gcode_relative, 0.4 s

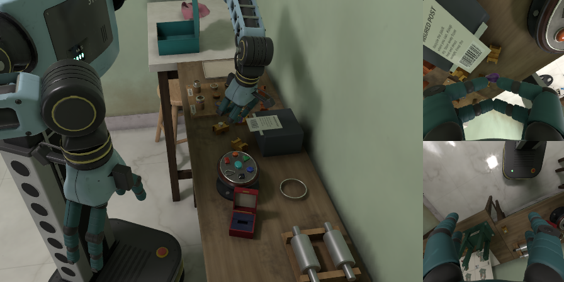R 353 -342 263, 0 0 -100, 0 100 0, 112, tips 19 -66 131, 19 66 131, -19 66 131, -19 -66 131. L 397 180 101, -23 9 -97, -34 -94 0, 10, tips 19 12 109, 19 -15 110, -19 -6 107, -19 6 107. Base. Camera 620 -629 717, -26 72 -64, 95 32 -1

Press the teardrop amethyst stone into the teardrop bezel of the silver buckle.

T1 G91 G1 X0.1 Y-0.7 Z-0.2
T2 G91 G1 X19.5 Y-103.5 Z-0.7 A0.4 B-0.1 C-26.4 S0.0
